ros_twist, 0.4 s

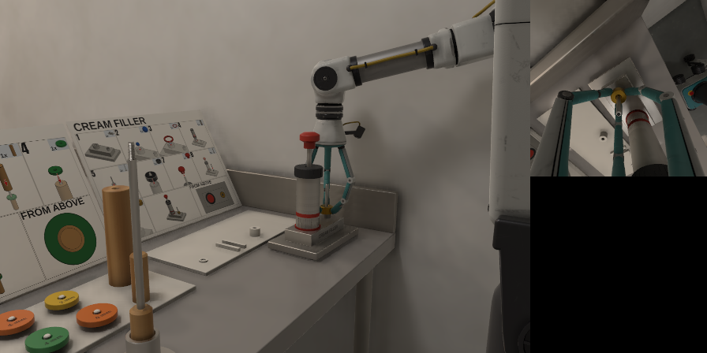R 484 -543 69, 0 0 -100, -46 89 0, 24, tips 0 -19 198, 16 9 199, -15 9 199. Base. Camera 1 391 371, 56 -80 -22, -82 -57 0

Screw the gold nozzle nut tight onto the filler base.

twist: {linear: {x: -0.001, y: -0.001, z: -0.001}, angular: {x: 0.00, y: 0.00, z: -1.98}}
gripper: {position: 0.009}
thumb: {thumb_x: 0.000, thumb_y: 0.000, thumb_z: 0.000}
index: {index_x: 0.001, index_y: 0.003, index_z: 0.000}
middle: {middle_x: -0.002, middle_y: 0.000, middle_z: 0.001}
cmd_vel: {linear: {x: 0.000, y: 0.000}, angular: {z: 0.000}}
